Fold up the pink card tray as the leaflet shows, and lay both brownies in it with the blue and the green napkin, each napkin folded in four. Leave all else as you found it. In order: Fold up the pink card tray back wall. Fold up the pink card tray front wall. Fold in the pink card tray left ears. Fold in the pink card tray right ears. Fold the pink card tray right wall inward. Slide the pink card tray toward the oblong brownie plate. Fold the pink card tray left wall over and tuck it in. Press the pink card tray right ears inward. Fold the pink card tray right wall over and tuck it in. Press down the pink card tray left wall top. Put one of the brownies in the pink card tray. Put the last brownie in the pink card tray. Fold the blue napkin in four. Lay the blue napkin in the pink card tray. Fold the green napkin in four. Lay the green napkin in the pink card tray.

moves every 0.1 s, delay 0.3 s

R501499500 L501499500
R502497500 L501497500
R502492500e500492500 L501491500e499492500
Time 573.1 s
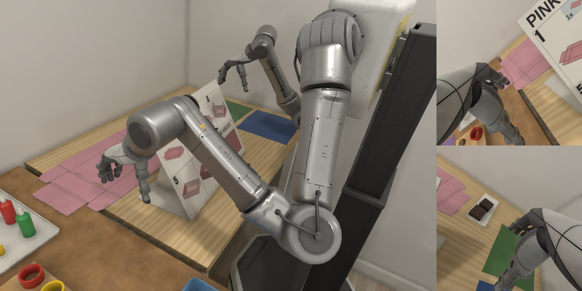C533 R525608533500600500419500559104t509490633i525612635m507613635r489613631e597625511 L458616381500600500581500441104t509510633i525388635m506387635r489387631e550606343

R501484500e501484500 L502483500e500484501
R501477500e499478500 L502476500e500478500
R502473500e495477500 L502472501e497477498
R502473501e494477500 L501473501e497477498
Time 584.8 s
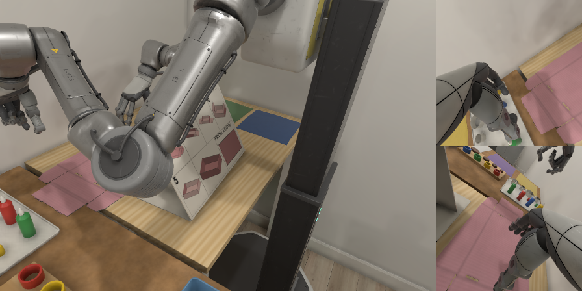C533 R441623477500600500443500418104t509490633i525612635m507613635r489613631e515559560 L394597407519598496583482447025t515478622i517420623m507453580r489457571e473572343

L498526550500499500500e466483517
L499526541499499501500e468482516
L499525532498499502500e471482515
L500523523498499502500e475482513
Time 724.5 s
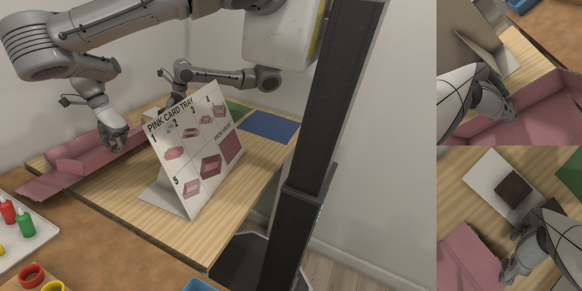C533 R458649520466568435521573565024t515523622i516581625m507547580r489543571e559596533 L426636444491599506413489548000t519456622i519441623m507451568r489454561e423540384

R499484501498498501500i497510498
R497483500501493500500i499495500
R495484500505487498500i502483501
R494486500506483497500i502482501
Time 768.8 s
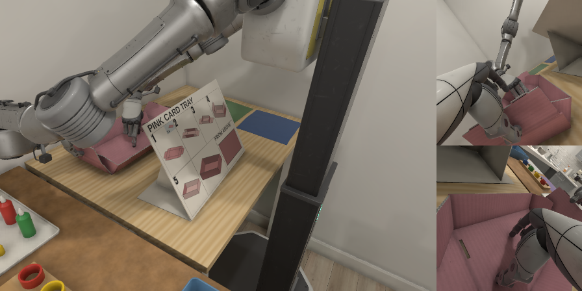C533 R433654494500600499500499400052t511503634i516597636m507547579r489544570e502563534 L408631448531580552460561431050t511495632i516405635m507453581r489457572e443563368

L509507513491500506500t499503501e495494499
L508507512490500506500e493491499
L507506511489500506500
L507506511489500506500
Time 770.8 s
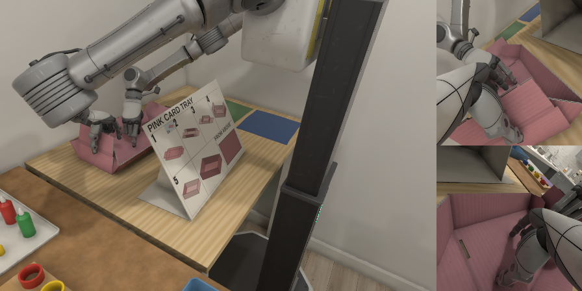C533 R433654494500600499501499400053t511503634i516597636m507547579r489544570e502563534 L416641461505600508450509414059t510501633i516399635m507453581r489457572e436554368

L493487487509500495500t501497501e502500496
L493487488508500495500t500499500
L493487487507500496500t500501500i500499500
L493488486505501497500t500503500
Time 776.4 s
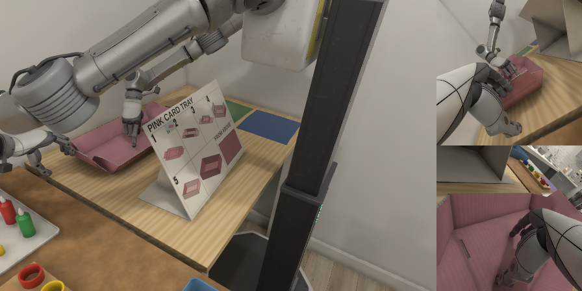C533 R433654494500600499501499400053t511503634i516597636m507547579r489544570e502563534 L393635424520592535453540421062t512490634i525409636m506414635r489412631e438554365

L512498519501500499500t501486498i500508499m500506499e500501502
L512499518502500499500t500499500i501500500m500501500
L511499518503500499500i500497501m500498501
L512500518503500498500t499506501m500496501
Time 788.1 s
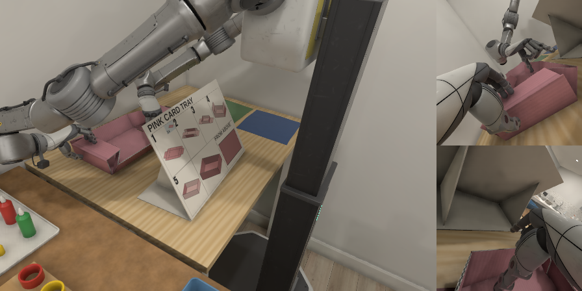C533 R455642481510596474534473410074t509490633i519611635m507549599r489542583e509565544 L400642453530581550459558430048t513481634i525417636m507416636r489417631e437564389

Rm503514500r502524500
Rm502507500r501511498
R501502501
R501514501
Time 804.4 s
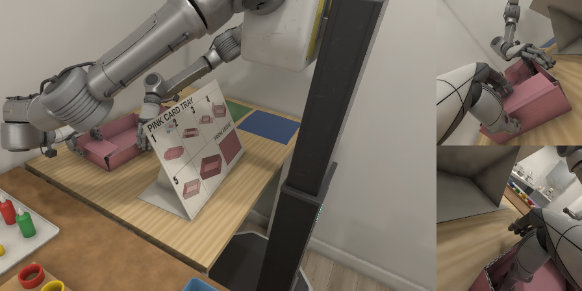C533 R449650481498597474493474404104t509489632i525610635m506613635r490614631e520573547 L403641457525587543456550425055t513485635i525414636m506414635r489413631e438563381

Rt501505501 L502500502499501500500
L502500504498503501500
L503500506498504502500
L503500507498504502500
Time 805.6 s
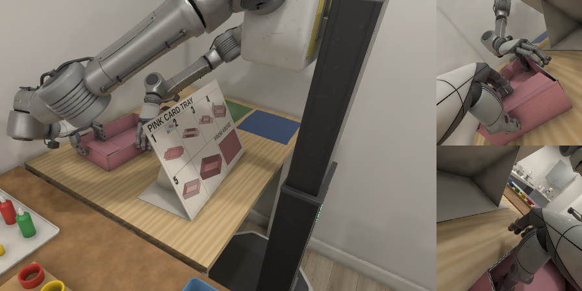C533 R449650481497597474493474404104t509491632i525610635m506613635r487613631e520573548 L404643461522592532448539424054t513484634i525414636m507413635r489414631e436561383

L502508501493499504500t502472493i499516497
Lt502476494m499509499r500504500
Rt500503501 L503506502t501484497i499511499m499507500r500503500
Lt500491498i499507499m499505500
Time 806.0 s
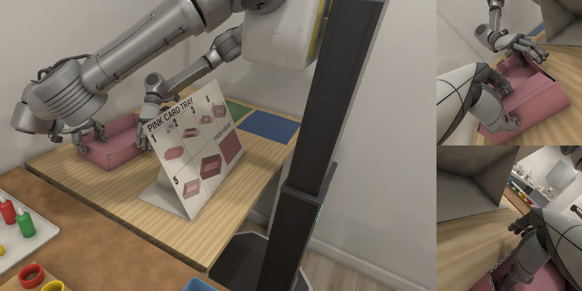C533 R449650481497597474493474404104t509491632i525611635m506613635r488613631e520573547 L404644461516596525446529421049t514480634i525415635m507414634r489417631e435560381

Lt500497500i499503500m499503501
Rt501504501 Lt500496500
L502506501498500501500t500495500
L502507500496500502500i500503500
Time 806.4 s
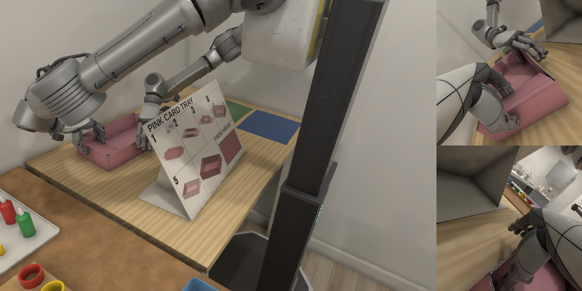C533 R449650481497597474492474404104t509490632i525611635m506613635r489613631e520573547 L404644461514597522446526420046t514478634i525417635m507415634r489421631e435559380

L502507500495500503500t500495499
L502508500495500503500t500495499
L502508500496500502500t500495499
L502507500496499502500t500496500
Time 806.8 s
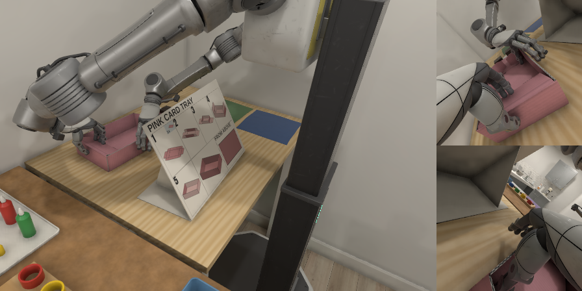C533 R449650481497597474492474404104t509491632i525611635m506613635r489613631e520573547 L404644461513597520445524420046t514479634i525418635m507416634r489421631e435559380

Lt500496500
Lt500496500
Lt500496500m500502500
hold
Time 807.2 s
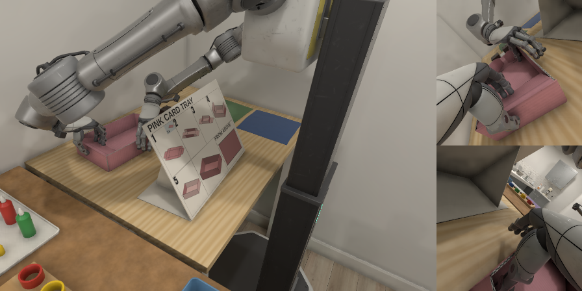C533 R449650481497597474492474404104t509491632i525611635m506613635r489613631e520573547 L404645461511598517445520419045t514479633i525418635m506416635r489421631e434558380

L501505500498500501500t500496499r500501500
L501506499497500501500t500496499
L501507499497500502500t500496499
L501507499496500502500t500496500
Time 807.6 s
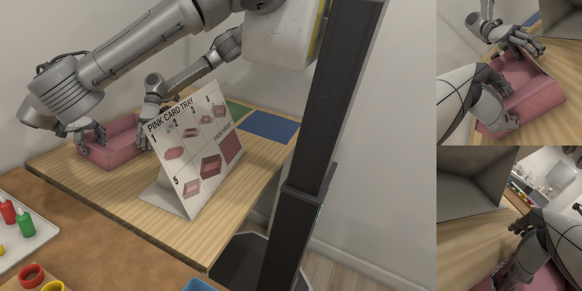C533 R449650481497597474492474404104t509491632i525611635m506613635r489613631e520573547 L404645461510598516445518419045t514478634i525418635m506416635r489421631e434558380

L501508498496500503500t500496500e497498504
L501508498496500503500t500497500
L500503500496500502500t500495499i500504499m500503500
Lt500496499m500503500
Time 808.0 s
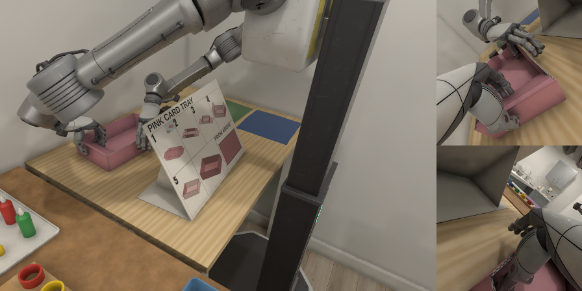C533 R449650481497597474493474404104t509491632i525611635m506613635r489613631e520573547 L404646460508599512444515418043t514477634i525419635m506417635r489421631e434557380

Lt500496500i500504500m500503500
Lt499496500r500501500
Lt500494499i499504500m500502500
Lt500492499i499505500m500503500
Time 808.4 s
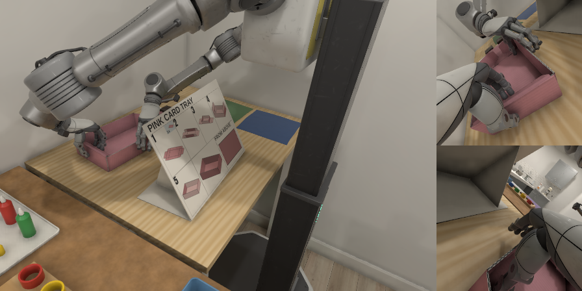C533 R449650481497597474492474404104t509491632i525611635m506613635r489613631e520573548 L403648460506599508444510418038t515474633i525421635m506420635r489422631e433556381

Lt500491498i499506499m500503500r500501500
Lt500490498i500507499m500504500
L502500501500500501500t500488497i500507498m500504499r500501500
L502501501499500502500t500487497i500507499r500501500
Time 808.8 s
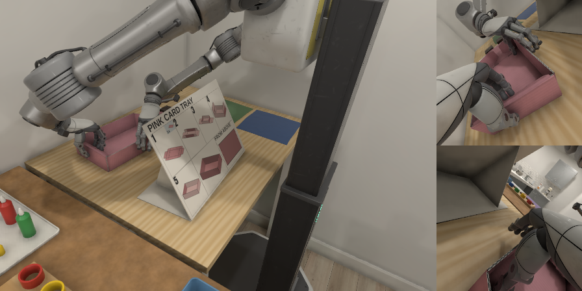C533 R449650481497597474492474404104t509491632i525611635m506613635r489613631e520573548 L403648460506599508444510418035t515473634i525423635m506422635r489423631e433556381

L502502500497500502500t500485497i499507499m500503499r500502500
L502503500497500502500t500485497
L502503501497500502500t500484496i499507498m500503499r500502500
L502504501497500502500t500484496i499508498m500504500r500502500
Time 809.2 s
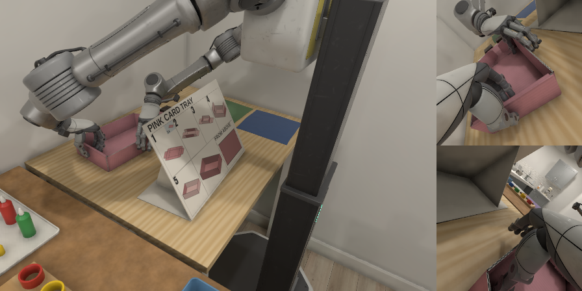C533 R449650481497597474492474404104t509491632i525611635m506613635r489613631e520573548 L403648459504600507444508418030t515472633i525426635m506425634r489424631e433556380

L502504501t499484496i499509498r500502500
L502503501498500501500t499483495m500503499r500502500
L502503501t499482495i500508498m500503499r500502500
L502503501t499482494i500509497m500503499r500503499
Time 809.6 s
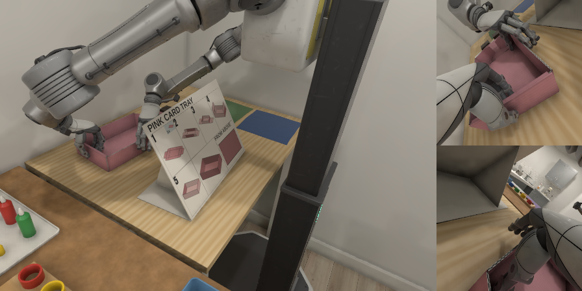C533 R449650481497597474492474404104t509491632i525611635m506613635r489613631e520573548 L403650459501600503444503417023t516467633i524429634m506428634r489427631e432555381

L502503501499500500500t499481494m500503499
L502504500499500501500t499481493i499510497m500504499r500502500
Lt499480493i498511497
Lt498479493r500502500
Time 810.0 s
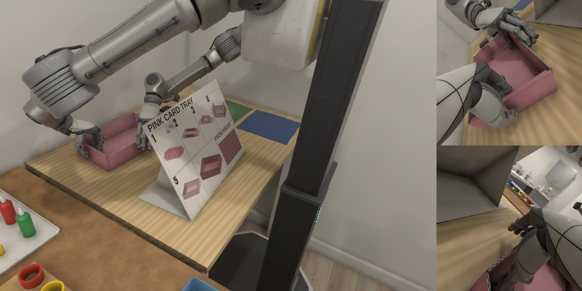C533 R449650481497597474492474404104t509491632i525611635m506613635r489613631e520573548 L402650458501600501444501417018t516465632i525431634m506430634r489430630e432555381

Lt498478492i498512496m500505499r500503499
Lt498477492i499513496
Lt498476491
Lt498475490i499514495m500505498
Lt498475490i498514496
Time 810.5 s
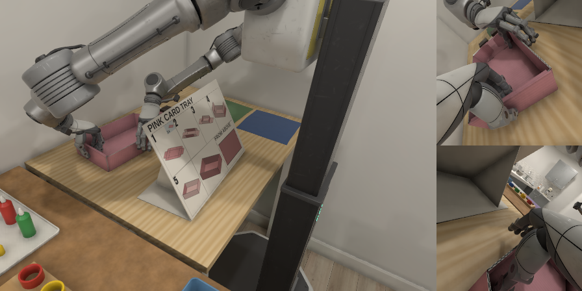C533 R449650481497597474492474404104t509491632i525611635m506613635r489613631e520573547 L402650458500600500444500417018t516464632i524431634m507430634r489431631e432555381

Lt498475490
Lt498475491r500503499
Lt497475490
Lt497475490
Lt497475490
Lt497475490
L502502501t497475490
L502500501500500500500t496475490
L501500501502500498500t496475490
L501500501504500497500t496475490
L502499501505500497500t496476490
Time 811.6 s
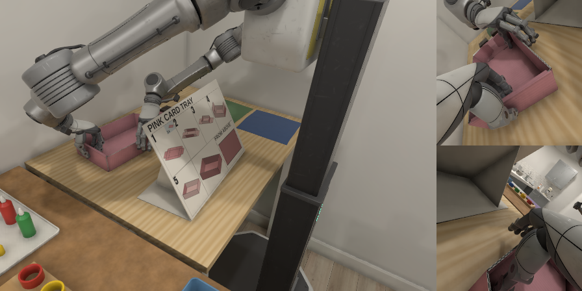C533 R449650481497597474492474404104t509491632i525611635m506613635r489613631e520573547 L402650458500600500444500417017t516464632i525431635m507430634r489431630e432555381

L502499501505500497500t495476490
L501499501505500497500t495476490m499505499r500503499
L502499501504500498500t495476491
Lt494477491
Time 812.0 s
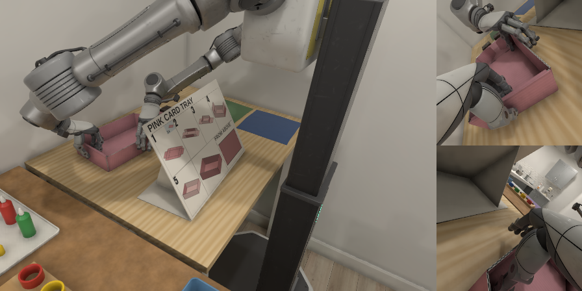C533 R449650481497597474492474404104t509491632i525611635m506613635r489613631e520573548 L402650458504600506444507418017t516464632i524431635m507431634r489431630e433556381

L502499501501500499500t494476491
Lt494476491i499513495
Lt494476491
R502501500 Lt493476491
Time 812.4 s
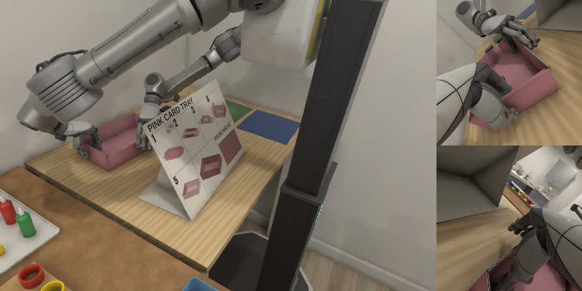C533 R449650481497597474492474404104t509491632i525611635m506613635r489613631e520573548 L402650458506599510444512418016t516464632i524432635m506431634r489431630e434558381

R502497501498499500500 Lt493476490r500503499
R501492501t501505501i499500500m500498500r500498500 Lt493476491
R499484501498501500500t500502501i499500500 L502499501t493475490i498516495m500508497
R499478501499503500500i500499500m500498500r500497500 Lt493475490
R499476501500504500500t500499500i501500500m500497500 Lt493475490
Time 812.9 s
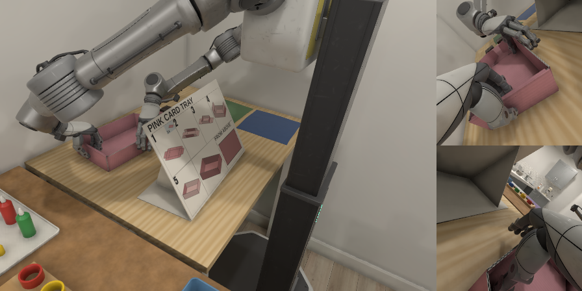C533 R450650481498597474493474404103t509492633i525611635m506613635r489613631e520573548 L402650458507599510444512418016t516464632i525432635m506431635r489431630e434558381

R497478502500505500500t500502500r500497500 Lt492475490
R493484502500507500500i500497500m500496500r500497500 Lt492475490
R490488503500510500500t500507501i500496501m500498500r500495500 Lt492475490
R490490502500511500500t500501500i500501500r500499500 Lt492475490
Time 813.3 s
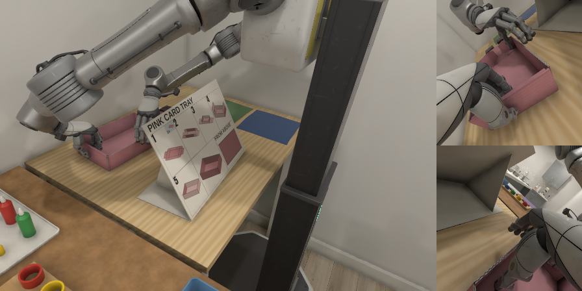C533 R449642481497596473489473404099t509494634i525609636m506610635r489610631e521570553 L402650458507599510444512418016t516463632i525432635m507431635r489431630e434558381

R490490503500511500500t500502500i500499499m500497500r500497500 Lt491475490
R490490503501511501500t500502499i500497499m500495500r500496500 Lt491475490r500504499
R489491503501511501500t501503500i500495499m500495500r500494500 Lt491475490
R488497502500509500500t501504500i500496500m500495500r500495500 Lt491475490
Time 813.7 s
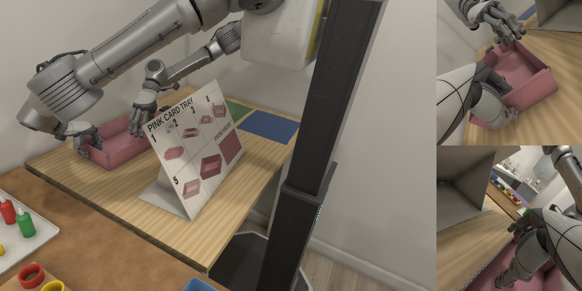C533 R444637482494596474477474406092t510499634i525608636m506607635r489606631e521568556 L402650458507599510444512418016t516463632i525432635m507431635r489431630e434558381

R488502501500508500500t501505500i500494500m500495500r500494500 Lt490475490
R487504500501508500500i500494500m500495500 Lt490475490
R487503500501508500500t501505500i500495500m500495500r500494500 Lt490475490
R487503501500508500500t501505500i500495500m500495500 Lt490475490
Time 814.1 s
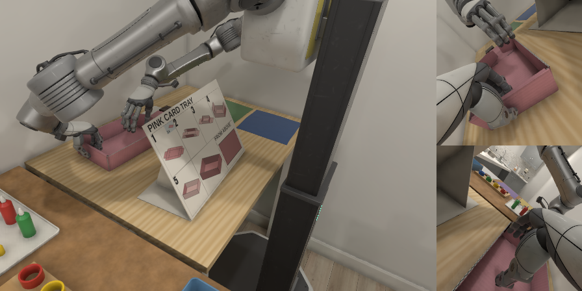C533 R439634484490597476463474411084t511501634i525603635m506601635r489600631e521566558 L402650458507599510444512418016t516464632i525432635m507431634r489432630e434558381

R488503501500508500500t501505500i500495500m500495500r500495500 Lt490475490
R488504501501508500500t501504500i500495500m500495500r500496500 Lt490475490
R490503500501506501500t500501500i500499500m501500500 Lt490475490
R495501501t500510500i500494500m500497500 Lt490475490
